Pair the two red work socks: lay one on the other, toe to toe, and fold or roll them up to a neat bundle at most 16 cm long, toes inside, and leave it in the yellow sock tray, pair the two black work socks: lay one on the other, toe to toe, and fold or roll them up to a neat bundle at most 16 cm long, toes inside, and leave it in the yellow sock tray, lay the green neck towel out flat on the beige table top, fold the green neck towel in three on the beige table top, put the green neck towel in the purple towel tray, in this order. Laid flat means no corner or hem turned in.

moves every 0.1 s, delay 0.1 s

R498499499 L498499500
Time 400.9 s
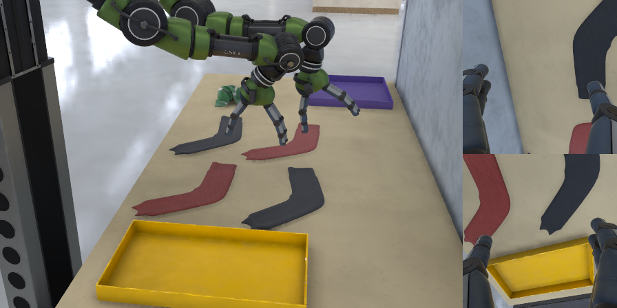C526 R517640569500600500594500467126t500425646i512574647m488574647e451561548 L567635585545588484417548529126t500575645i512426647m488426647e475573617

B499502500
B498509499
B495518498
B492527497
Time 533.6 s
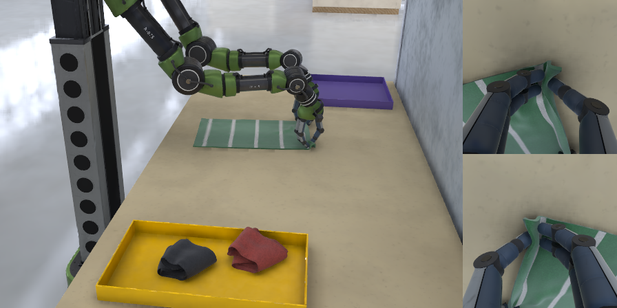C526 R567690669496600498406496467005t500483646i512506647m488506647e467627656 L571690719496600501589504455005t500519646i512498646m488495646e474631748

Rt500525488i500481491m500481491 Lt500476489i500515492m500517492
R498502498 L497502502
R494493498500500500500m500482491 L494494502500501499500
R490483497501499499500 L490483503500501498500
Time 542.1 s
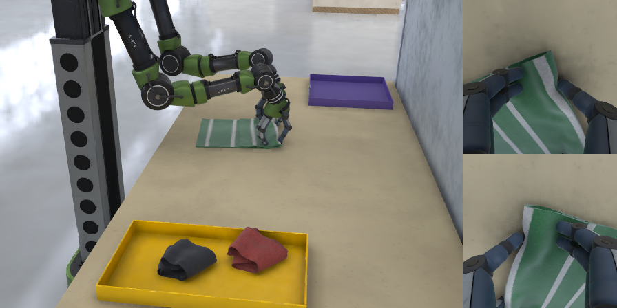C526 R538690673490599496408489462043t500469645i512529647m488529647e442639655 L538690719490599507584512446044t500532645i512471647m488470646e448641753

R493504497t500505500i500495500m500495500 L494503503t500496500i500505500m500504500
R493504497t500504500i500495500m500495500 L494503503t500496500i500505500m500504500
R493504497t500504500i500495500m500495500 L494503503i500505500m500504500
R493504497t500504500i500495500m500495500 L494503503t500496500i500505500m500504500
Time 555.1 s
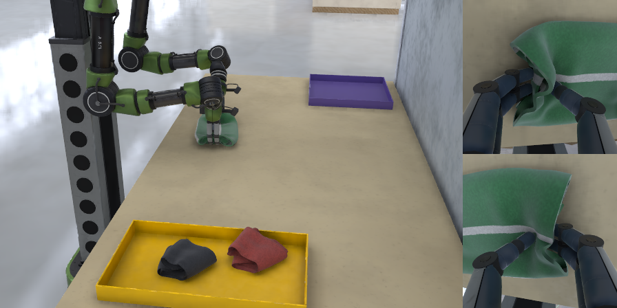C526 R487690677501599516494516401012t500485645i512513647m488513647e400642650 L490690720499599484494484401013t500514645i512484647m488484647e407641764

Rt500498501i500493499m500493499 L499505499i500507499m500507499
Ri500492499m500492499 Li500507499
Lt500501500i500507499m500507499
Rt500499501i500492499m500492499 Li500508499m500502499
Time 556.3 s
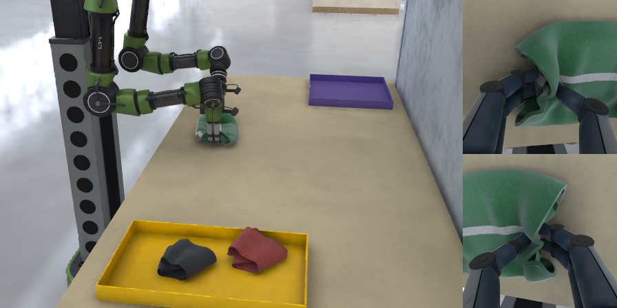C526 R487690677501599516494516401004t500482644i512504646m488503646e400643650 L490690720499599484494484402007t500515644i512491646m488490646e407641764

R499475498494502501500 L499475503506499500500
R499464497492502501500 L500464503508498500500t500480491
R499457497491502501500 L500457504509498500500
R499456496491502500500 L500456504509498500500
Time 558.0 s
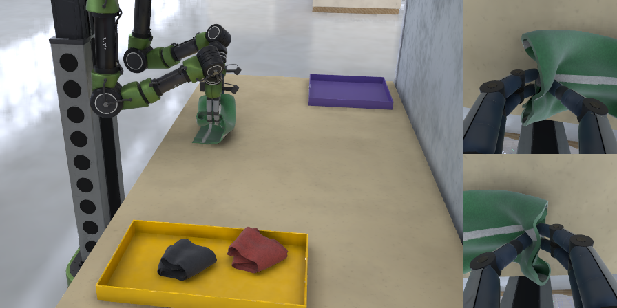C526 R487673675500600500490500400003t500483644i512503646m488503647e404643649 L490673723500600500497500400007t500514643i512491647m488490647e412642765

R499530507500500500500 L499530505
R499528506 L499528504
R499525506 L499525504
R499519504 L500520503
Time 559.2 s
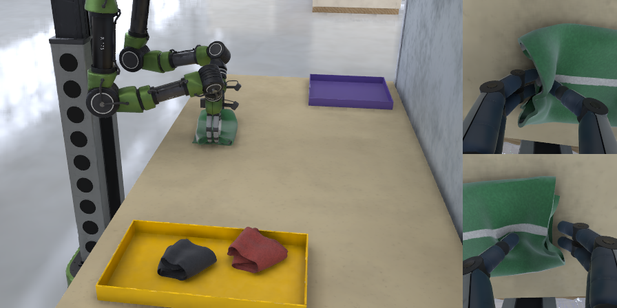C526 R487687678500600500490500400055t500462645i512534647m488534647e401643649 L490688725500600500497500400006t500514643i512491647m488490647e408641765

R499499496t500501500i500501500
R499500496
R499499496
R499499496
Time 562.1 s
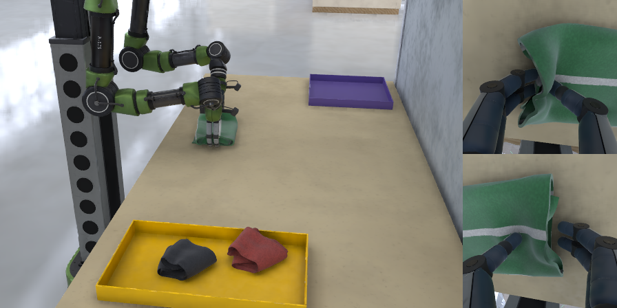C526 R487689676502598518491518402046t500468645i512531646m488531646e399642651 L490688725500600500497500400006t500514643i512491647m488490647e408641765

R499502504504500500500t500505500i500496500m500496500
R499502504505500500500t500505500i500496500m500496500
R499502504505500499500t500505500i500496500m500496500
R500502504505500499500t500505500i500496501m500496501
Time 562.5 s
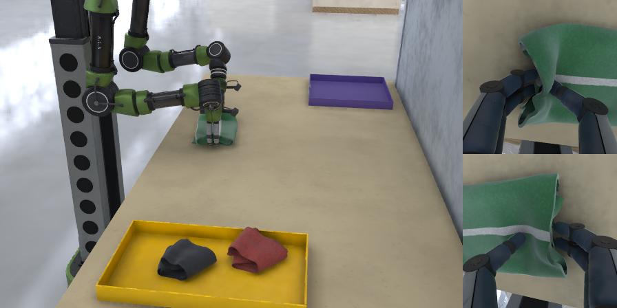C526 R487689678502597523491523403035t500474646i512526646m488525646e399642651 L490688725500600500497500400006t500514643i512491647m488490647e408641765

R500502504506500500500t500505500i500497501m500496501
R500502504507500500500t500505500i500496501m500496501
R499502504508500500500t500505500i500496500m500496500
R499502504508500499500t500505500i500496500m500495500
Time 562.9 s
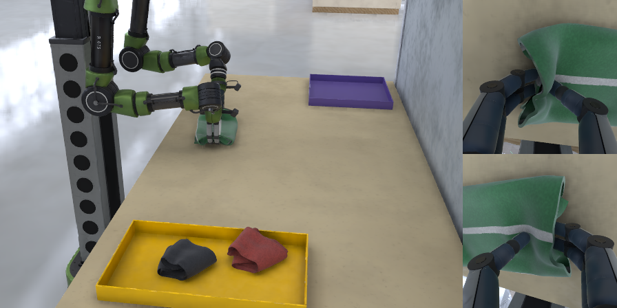C526 R488689679503596529491529405025t500479646i512521646m488520646e399642651 L490688725500600500497500400006t500514643i512491647m488490647e408641765

R499502504507500499500t500505500i500496500m500496500
R500502504506500500500t500506500i500496501m500496501
R500502503505500500500t500506500i500496501m500496501
R500502503504500500500t500506499i500496500m500496500
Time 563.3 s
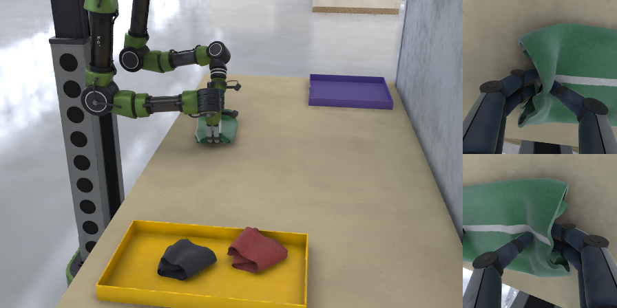C526 R488689680504593537491537407015t500484646i512516646m488515646e398642652 L490688725500600500497500400006t500514643i512491647m488490647e408641765

Rt500507499i500495500m500495500
R499502502t500507499i500495500m500494500
R499502501501500500500t500502499i500495500
Rt500501499i500494500m500494500
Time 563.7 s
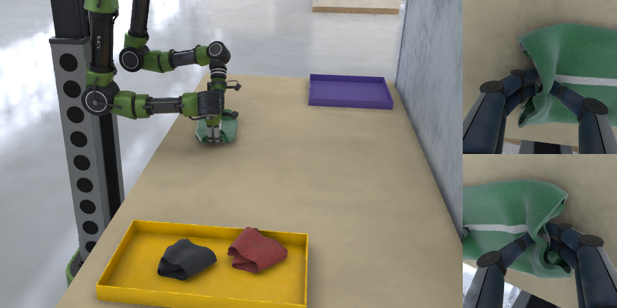C526 R488690681504592540491540409008t500487647i512512647m488512647e399642652 L490688725500600500497500400006t500514643i512491647m488490647e408641765

Ri500493499m500499499
Ri500493499
Ri500493499
Ri500493499
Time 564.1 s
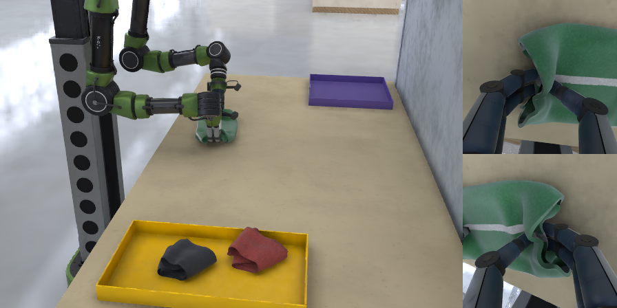C526 R488690681504591541491541409008t500484647i512509647m488510647e399642652 L490688725500600500497500400006t500514643i512491647m488490647e408641765

Ri500497499m500499500
Rt500513495i500491496m500493498
Rt500521490i500485492m500486494
R499500501499500500500t500527486i500480489m500482491 L499499500
R499493500496500500500t500525487 L499494501
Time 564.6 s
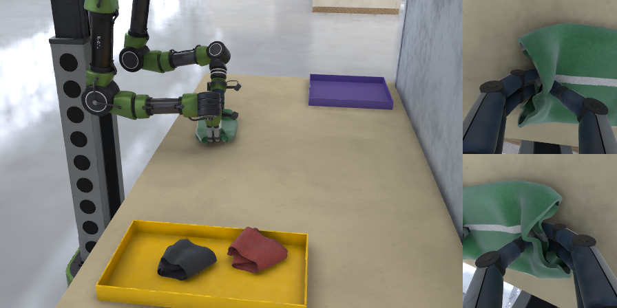C526 R488690681504591541491541409005t500486646i512507647m488509646e399642652 L490688725500600500497500400006t500514643i512491647m488490647e408641765

R499484500491500501500 L499486501
R499473500485500501500 L499476502
R499464500481500501500m500485493 L500468503
R499458500478500501500 L500463504
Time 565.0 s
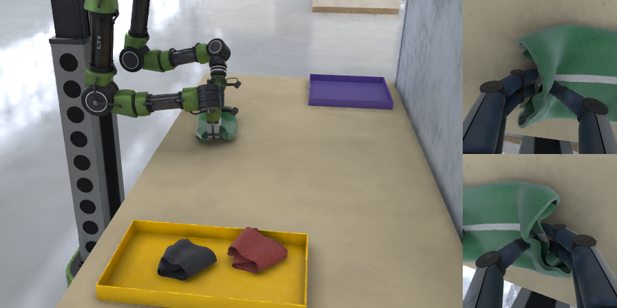C526 R488686681503594533491533406003t500487645i512506647m488507645e398642651 L490684726500600500497500400006t500514643i512491647m488490647e408641765

R499457500478500501500t500523488 L500463504
R499463500481500501500 L499467503
R500471499485500501500 L499474503
R499482499490500501500 L499484502
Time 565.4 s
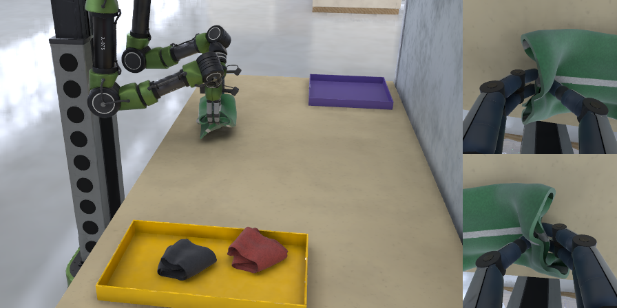C526 R488672681501600508491509401002t500488645i512507647m488507646e403643649 L490672727500600500497500400007t500514643i512491647m488490647e411642764

hold
hold
hold
hold
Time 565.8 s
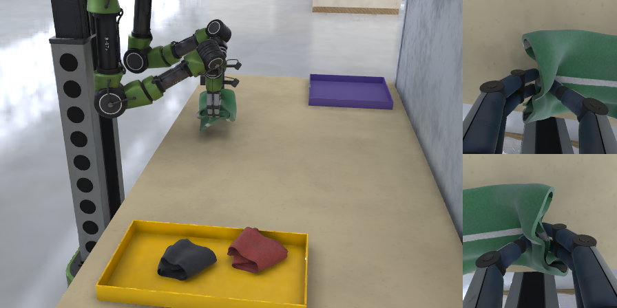C526 R488668681500600500490500400002t500488645i512507647m488507646e406643649 L490668727500600499497500400007t500514643i512491647m488490646e412642764

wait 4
B500501500
B502506501
B506514502
B512525503
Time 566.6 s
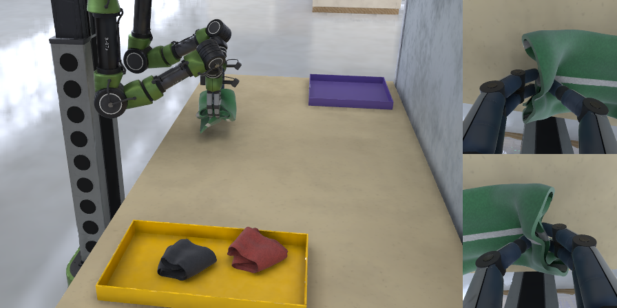C526 R488668681500600500490500400002t500488645i512507647m488507646e407643650 L491668727500600500497500400007t500514643i512491647m488490646e413642765

B516536505
B520546506
B523553507
B525558508
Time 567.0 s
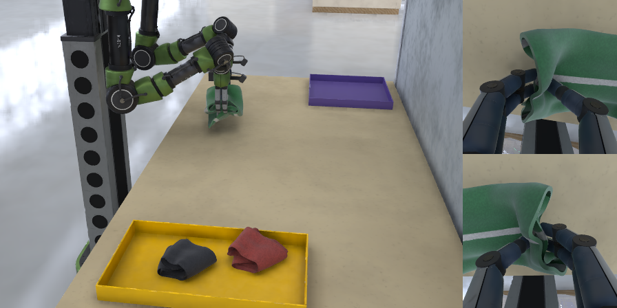C526 R496668695500600500492500400002t500488645i512507647m488507646e416643663 L498668741500600500499500400007t500514643i512491647m488490646e420642777

B526561509
B527563509
B528562508
B527560508
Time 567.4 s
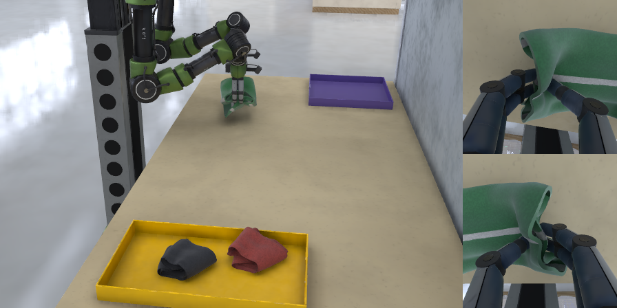C526 R510668721500600500494500400002t500488645i512507647m488507646e431643686 L511668767500600500501500400007t500514643i512491647m488490646e432642801

B524556508
B521550507
B518542505
B515533504
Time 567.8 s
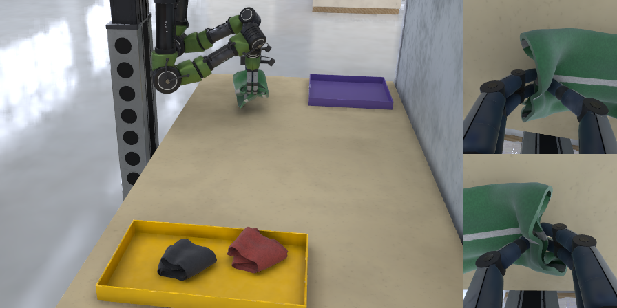C526 R524668746500600500496500400002t500488645i512507647m488507646e444643709 L524668792500600499503499400006t500514643i512491647m488491646e443642824

B510523503
B505512502
hold
hold
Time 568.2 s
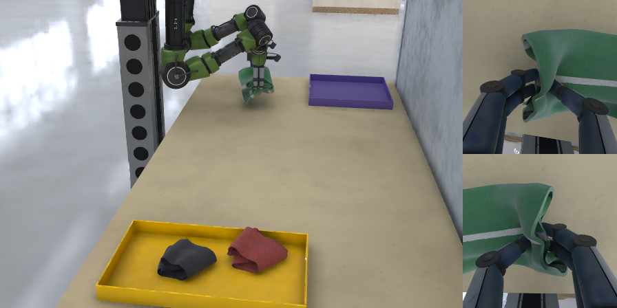C526 R529668757500600500497500400002t500488645i512507647m488507646e450643719 L529668803500600499504499400006t500514644i512491647m488491646e448642834

hold
hold
hold
hold
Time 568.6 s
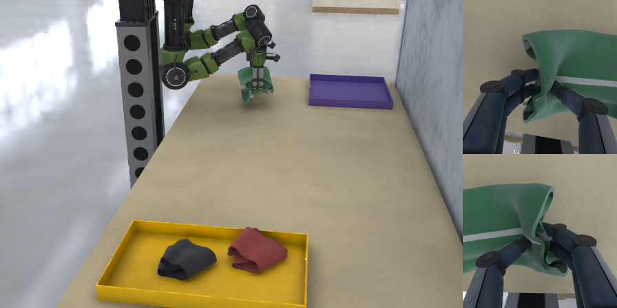C526 R529668756500600500497500400002t500488645i512507647m488507646e450643719 L528668802500600500504500400006t500514644i512491647m488491646e448642834

hold
hold
R500499500500500500500 L500499500
R508499504 L509499504
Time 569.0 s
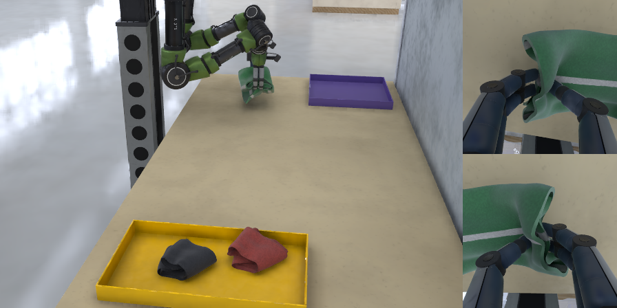C526 R529668756500600500497500400002t500488645i512507647m488507646e450643719 L529668803500600499504499400006t500514644i512491647m488491646e448642834

R519499509500501500500 L521499510500501499500
R533499515500502500500 L537499517500502499500
R544498520500503500500 L550498522
R552498523500504500500 L558497526501502498500
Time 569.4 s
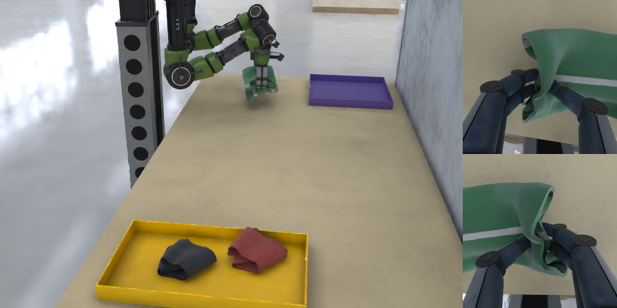C526 R534667759500600500496500400002t500488645i512507647m488507646e456644720 L534667805501600499503499400006t500514643i512491647m488491646e454643832

R556497525500504500500 L562496528501502498500
R556497525500504500500 L562496528501503498500
R556496525500504499500 L562496528500503498500
R556497525500504499500 L563496528500503498500
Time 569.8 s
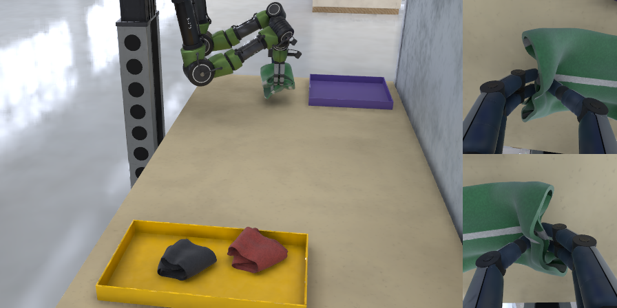C526 R553666767500600500491500400002t500488645i512507647m488507646e474642726 L555667813502600499500499400006t500514643i512491647m488491646e474643831

R556497525500504499500 L563496529501502497500
R556497525500504500500 L563496529501502497500
R556497524500504500500 L563496528501502497500
R556499522500504499500 L562498527501503498500
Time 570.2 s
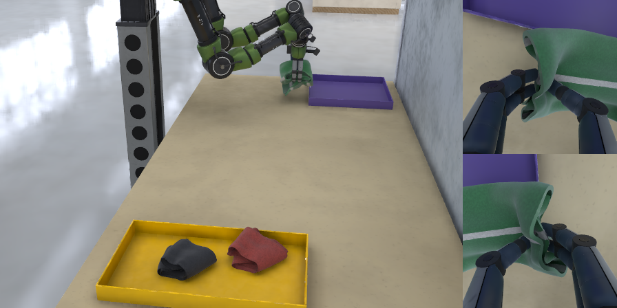C526 R572665775500600500486500401002t500488645i512507647m488507646e492636732 L577666821504600499497499400006t500514644i512491647m488491646e493639833

R555502520500503499500 L561501524501503499500
R552510514 L557509518501504501500
R548518507501501499500 L552517512501504502500
R543526501500501498500 L546524506501505501500
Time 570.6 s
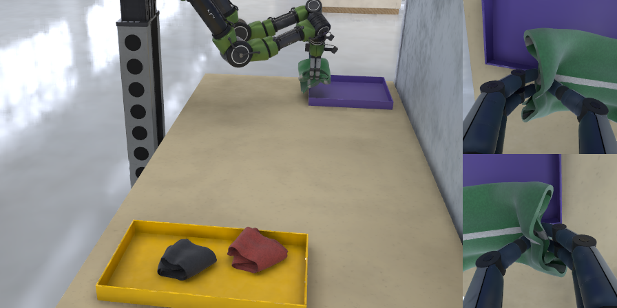C526 R591666783500600500483499402002t500488645i512506647m488507646e508627738 L598666828504600499494499400006t500514644i512491647m488491646e512631837

R539529498500501496500 L540527503
R534529497500501494500 L534527502501503497500
R530528497500500493500 L530526502501501494500
R527526497499500491500 L527524503500501492500
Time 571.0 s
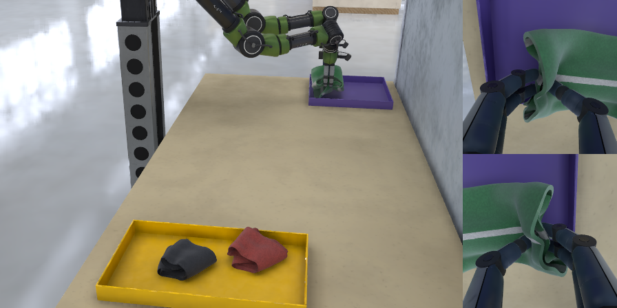C526 R605675784502600500482500402002t500488645i512506647m488507646e518619740 L612675829503600499489499401006t500515644i512491647m488491646e526621838

R525523498499500491500 L525522503500500491500
R521520498499500491500 L522519503500500491500
R518517498499500492500 L519516503500500491500
R513512497499500494500 L513511502
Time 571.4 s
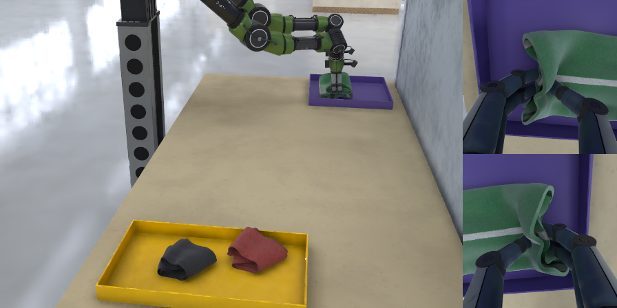C526 R615683784511599499482501402002t500488645i512507647m488507646e523614741 L622683829511599498488499401006t500515644i512491647m488491646e532615839

R508508497499500496500 L508506502500500495500
R503504496 L503502501
hold
hold
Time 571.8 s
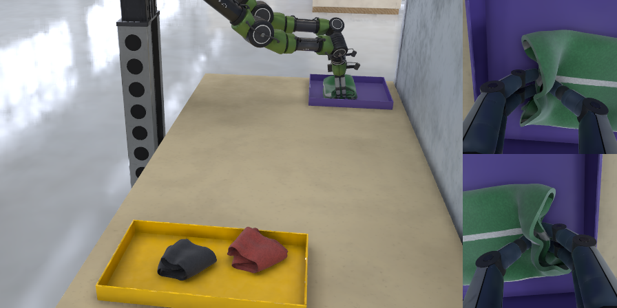C526 R619686784517599498482501402002t500488645i512507647m488507646e525611742 L626686830517599497488499401006t500515644i512491647m488491646e534613839

hold
R498500496499501500500t500519490i500484492m500488494 L499499501502500500500t500483492i500514492m500513493
R498500496498501500500t500506496i500498497m500500498 L499499501503499500500t500495498i500502497m500501498
R497499495496501500500t500490500i500515499m500515501 L498497502504499499500t500508501i500487499m500487500
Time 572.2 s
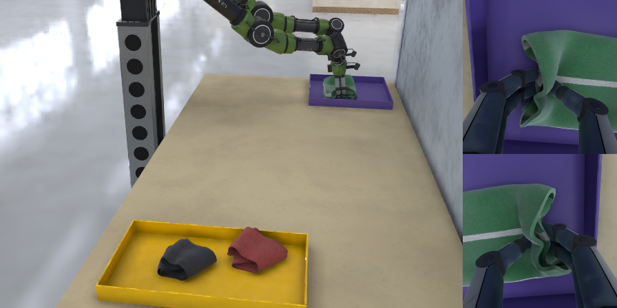C526 R619686784517598497482500402002t500488645i512507647m488507645e525611742 L626686830517598498488500401006t500515644i512491646m488491646e533613839

R497498495495501501500t500484501i500518499m500520501 L498496502506499499500t500513502i500482501m500482501
R497497494493501501500t500483501i500521499m500520501 L497496503507499499500t500513502i500481501m500482501
R497496495492502501500i500513500m500512500 L498495502508499499500t500509501i500490501m500490501
R498496495491502501500t500496500i500505500m500504500 L498496502509498499500t500503500
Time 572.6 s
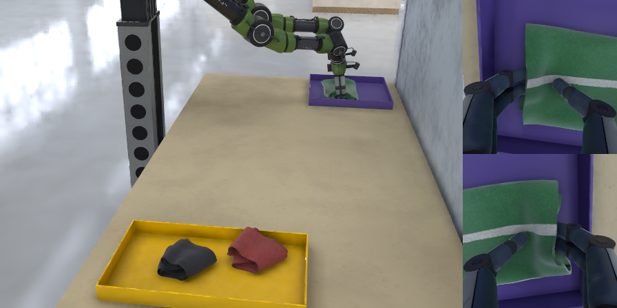C526 R618686783516598491481494402036t500473645i512525646m488526646e525611743 L626685831518598504490506401036t500527646i512474647m488474647e532615838

R498495495491502501500t500501500 L499496502510498499500
R497495495490501502500t500503500m500498500 L499496503510498499500t500499500
R496495494490501502500t500507499i500496500m500495500 L499495504510498499500m500501500
R497495493490502502500t500510498i500493499m500492499 L499495506511498499500
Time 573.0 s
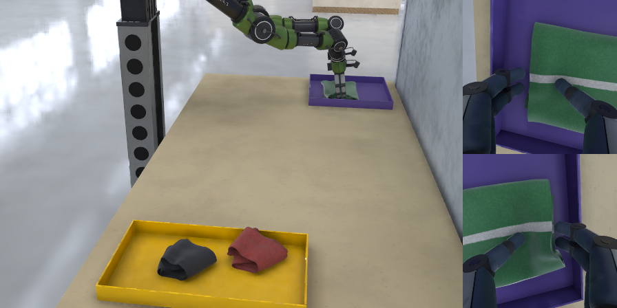C526 R618684781514597480479483404038t500472645i512527646m488527646e526608746 L626684832519597515492517402039t500528645i512473647m488472647e530617836

R497494491490502501500t500508498 L499495507511498499500
R497495490489502501500t500495501i500502501m500503500 L499495508511498499500
R496495489490502501500m500505501 L499495509510498499500
R496495487491502501500 L500494511509499499500
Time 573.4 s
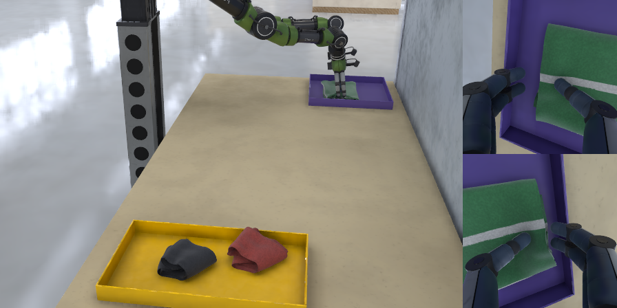C526 R617683778511594468477471407030t500477644i512523646m488523646e528605748 L626683835520594528494529405038t500528646i512473647m488473647e529618834

R496494485494501501500t500497501 L500494512507499500500
R496488485 L500488512503500500500
R495481487501500500500 L498480511499500500500
R489471490506500499500 L492471510493500500500
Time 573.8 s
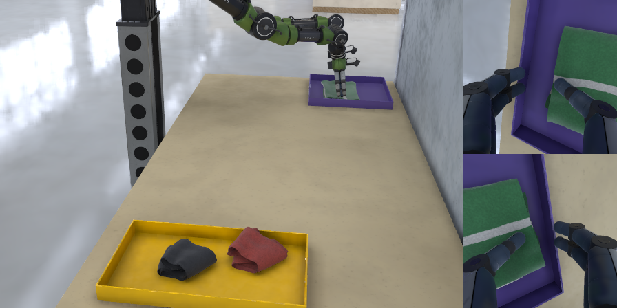C526 R616681774509592462477464409038t500472646i512526647m488526647e528605749 L626681840520592534495536407038t500528646i512473647m488473647e529618833

R481465493511501497500t500496500i500504500m500504500 L482465509489499500500t500504500i500497500m500496500
R467463496515503496500t500489500i500512500m500512500 L468463510485497499500t500511500i500489500m500489500
R454464498517504495500i500511500m500511500 L456463510482496499500i500490500
R444465500518505494500 L447465511481495499500
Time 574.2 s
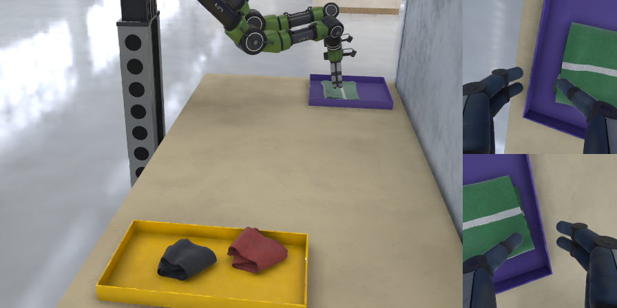C526 R610670772513596473474477406050t500466646i512533647m488532647e518618743 L620669843520595522497523403049t500534646i512467647m488468647e525622837

R441467501518506494500 L443467512480494499500
R447471501516506495500 L448472510483494499500
R457478500513505496500 L458478508486495499500
R473486500509503498500 L474486504491497500500
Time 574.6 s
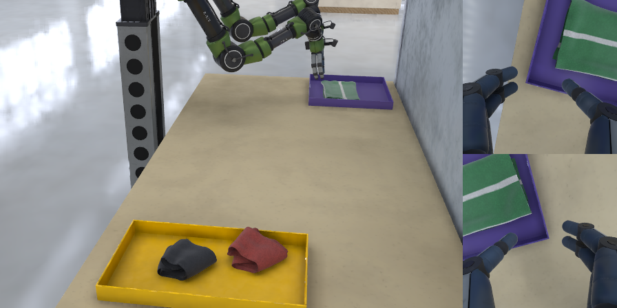C526 R591659774520598492467498406060t500461646i512538647m488537647e500632735 L603659847521598502504502400059t500539646i512463647m488463647e512630842

hold
L496498500
hold
hold
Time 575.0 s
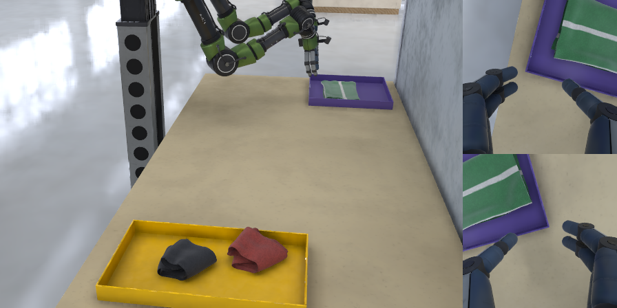C526 R587657774521598497465505406060t500461646i512538647m488538647e493636733 L598656848521598497506496400059t500539646i512463647m488463647e508632844

hold
hold
R498499499
L499499499
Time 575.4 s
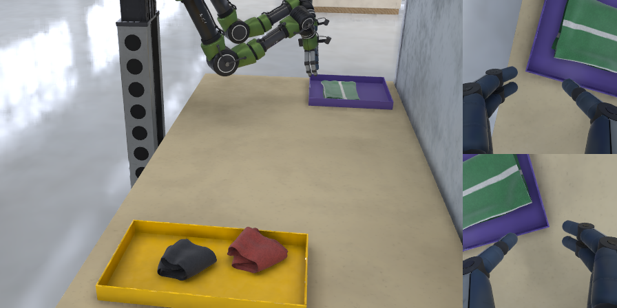C526 R587656774521598497465504406060t500461646i512538647m488538647e493635733 L598656848521598497506496400059t500539646i512463647m488463647e508632844

hold
hold
hold
hold
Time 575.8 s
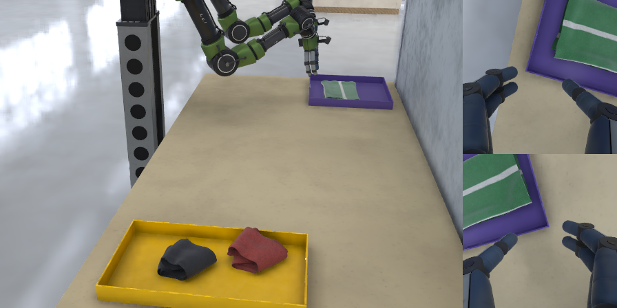C526 R587656774521598497465504406060t500461646i512538647m488538647e493636733 L598656848521598497506496400059t500539646i512463647m488463647e508632844

hold
hold
hold
hold
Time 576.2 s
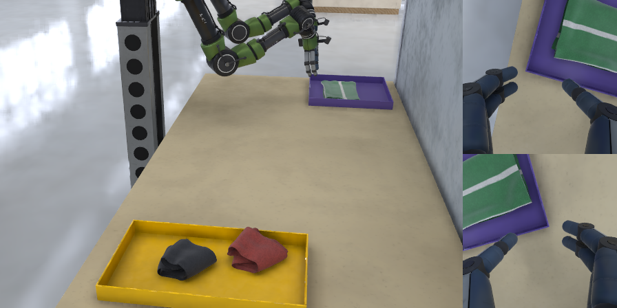C526 R587656774521598497465504406060t500461646i512538647m488538647e493636733 L598656848521598497506496400059t500539646i512463647m488463647e508632844

done
